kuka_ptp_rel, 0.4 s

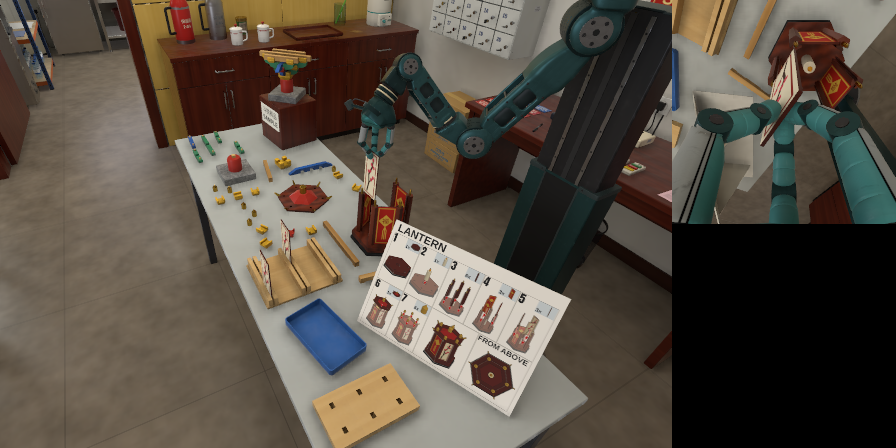R joints 43 26 112 28 -103 151, 436 -262 343, 3 0 -100, -100 0 -3, 0, tips 0 -11 152, 6 3 151, -5 3 151. Torso joints 842. Base. Camera 1021 576 896, -38 -68 -62, -88 47 2

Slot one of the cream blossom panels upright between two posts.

PTP_REL {A1 0.04, A2 -1.51, A3 -1.27, A4 -0.23, A5 2.46, A6 -1.34}
GRIP(18.5)
SET_thumb({thumb_x 1.0, thumb_y 0.2, thumb_z 0.5})
